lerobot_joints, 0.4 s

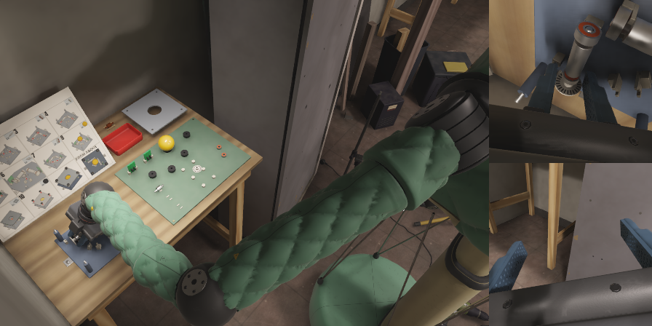R joints -44 21 -20 101 164 -29 -7, 243 -120 693, 80 58 -14, 59 -73 34, 110. L joints 31 68 -51 77 41 -60 118, 729 832 890, 25 45 -85, -94 -8 -32, 31. Torso joints 891. Base. Camera -17 894 1983, 44 -45 -78, -69 -72 3
{"right_j1.pos": -44.1, "right_j2.pos": 20.7, "right_j3.pos": -19.7, "right_j4.pos": 101.2, "right_j5.pos": 163.9, "right_j6.pos": -29.4, "right_j7.pos": -7.0, "right_grip.pos": 100, "left_j1.pos": 31.1, "left_j2.pos": 68.1, "left_j3.pos": -50.6, "left_j4.pos": 76.9, "left_j5.pos": 41.4, "left_j6.pos": -59.6, "left_j7.pos": 118.4, "left_grip.pos": 28, "t1.pos": 890.9, "forward.pos": 0.0, "left.pos": 0.0, "turn_left.pos": 0.0}

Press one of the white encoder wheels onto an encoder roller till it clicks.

{"right_j1.pos": -44.1, "right_j2.pos": 20.7, "right_j3.pos": -19.7, "right_j4.pos": 101.2, "right_j5.pos": 163.9, "right_j6.pos": -29.4, "right_j7.pos": -7.0, "right_grip.pos": 100, "left_j1.pos": 31.1, "left_j2.pos": 68.0, "left_j3.pos": -50.5, "left_j4.pos": 76.9, "left_j5.pos": 41.5, "left_j6.pos": -59.8, "left_j7.pos": 118.3, "left_grip.pos": 42, "t1.pos": 890.9, "forward.pos": 0.1, "left.pos": -0.1, "turn_left.pos": 0.0}
